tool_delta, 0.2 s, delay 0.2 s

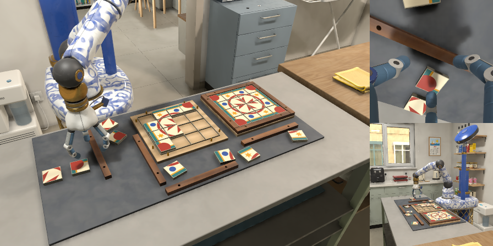R -283 614 681, 2 100 1, 39 0 -92, 69, tips 0 -42 147, 37 21 147, -37 21 147. Base. Camera 680, 1 61 79, 100 -1 0

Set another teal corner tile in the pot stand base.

R459520508499497501499t500500500i500500500m500500500 B500500500
